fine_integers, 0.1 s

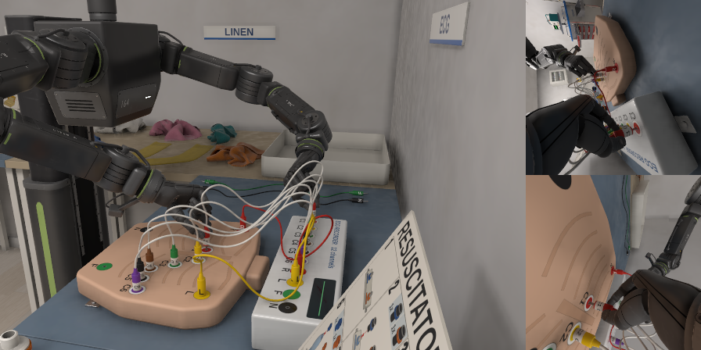R 391 -278 79, 70 -27 -66, 35 94 -2, 2, tips 14 28 105, 13 49 105, 6 37 56, -9 35 50, -18 34 45. L 577 -142 98, 52 -57 -64, 77 63 6, 3, tips 14 -26 104, 14 -47 105, 5 -37 56, -8 -35 50, -18 -34 45. Base. Camera 662 -994 431, -21 93 -30, 98 22 0
39084,-27757,7933,3957,22661,-2059,181,1376,2848,10453,1321,4917,10534,583,3662,5565,-870,3518,4962,-1788,3387,4496,57652,-14197,9760,10094,20561,-3970,336,1359,-2619,10419,1350,-4695,10514,550,-3735,5573,-849,-3511,5008,-1821,-3399,4548,0,0,0

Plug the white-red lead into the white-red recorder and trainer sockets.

39057,-27768,7706,3958,22663,-2056,0,1493,4360,9913,1624,3474,9986,583,3761,5466,-869,3567,4809,-1788,3487,4396,57748,-14197,9568,10096,20561,-3966,0,1457,-4018,9940,1552,-3450,10019,550,-3735,5373,-849,-3561,4859,-1820,-3499,4349,-3,-5,2
